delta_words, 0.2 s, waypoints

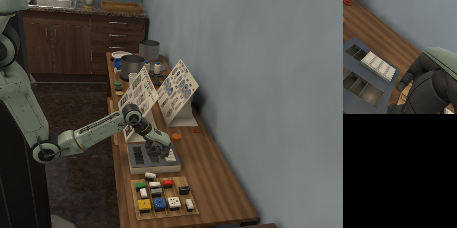R 35 828 1073, 2 100 0, 97 -2 23, 15, tips 20 31 148, 20 79 149, 8 53 88, -13 49 79. Base. Camera 927, 6 49 87, 99 -12 0

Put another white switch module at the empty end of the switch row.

R left 14 near 52 ccw 1 close 1t500502500i500499500m499500501r500499501
